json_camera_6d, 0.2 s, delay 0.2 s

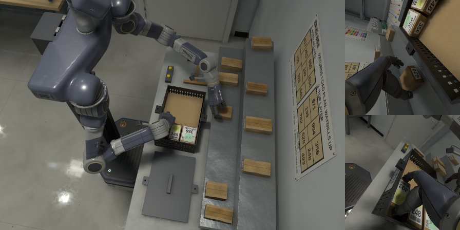R -43 60 1358, 1 47 88, 22 -86 46, 92, tips 14 -7 124, 23 100 125, 7 100 125, -10 43 56, -22 42 51. L 239 -37 1366, 51 49 71, 19 -87 46, 84, tips 15 3 124, 24 -97 125, 6 -97 126, -10 -40 66, -22 -39 60. Base. Camera 1312, 0 -47 -88
{"right": {"position": [-0.043, 0.060, 1.358], "rotation": [-0.975, -0.188, 0.117, 0.221, -0.860, 0.460], "gripper": 0.092, "thumb": [0.014, -0.007, 0.124], "index": [0.023, 0.100, 0.125], "middle": [0.007, 0.100, 0.125], "ring": [-0.010, 0.043, 0.056], "little": [-0.022, 0.042, 0.051]}, "left": {"position": [0.239, -0.037, 1.366], "rotation": [-0.841, 0.102, 0.532, 0.187, -0.867, 0.463], "gripper": 0.084, "thumb": [0.015, 0.003, 0.124], "index": [0.024, -0.097, 0.125], "middle": [0.006, -0.097, 0.126], "ring": [-0.010, -0.040, 0.066], "little": [-0.022, -0.039, 0.060]}, "base": [0.000, 0.000, 0.000]}

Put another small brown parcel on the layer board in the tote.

{"right": {"position": [-0.041, 0.054, 1.352], "rotation": [-0.977, -0.183, 0.107, 0.211, -0.785, 0.583], "gripper": 0.096, "thumb": [0.014, -0.010, 0.124], "index": [0.023, 0.105, 0.124], "middle": [0.007, 0.104, 0.125], "ring": [-0.010, 0.044, 0.055], "little": [-0.021, 0.042, 0.051]}, "left": {"position": [0.246, -0.023, 1.387], "rotation": [-0.841, 0.105, 0.531, 0.185, -0.866, 0.465], "gripper": 0.085, "thumb": [0.015, 0.004, 0.125], "index": [0.024, -0.097, 0.126], "middle": [0.006, -0.097, 0.126], "ring": [-0.010, -0.040, 0.066], "little": [-0.021, -0.039, 0.059]}, "base": [0.000, 0.000, 0.000]}
